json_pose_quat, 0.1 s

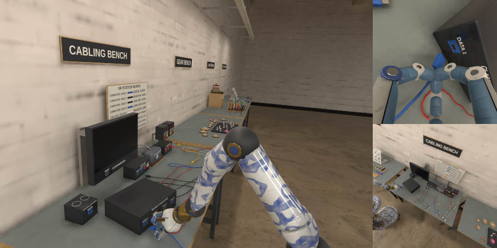R 571 -160 42, 67 -20 -72, 14 -91 38, 0, tips 0 -6 133, 4 2 133, -6 6 133. Base. Camera 233 584 702, 29 -92 -24, -95 -32 6
{"arm": {"position": [0.571, -0.160, 0.042], "rotation": [0.159, 0.917, 0.134, 0.340], "gripper": 0.000, "thumb": [0.000, -0.006, 0.133], "index": [0.004, 0.002, 0.133], "middle": [-0.006, 0.006, 0.133]}, "base": [0.000, 0.000, 0.000]}

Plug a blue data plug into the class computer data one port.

{"arm": {"position": [0.571, -0.160, 0.043], "rotation": [0.159, 0.917, 0.134, 0.341], "gripper": 0.003, "thumb": [0.000, 0.005, 0.124], "index": [-0.011, -0.007, 0.120], "middle": [0.009, -0.005, 0.119]}}
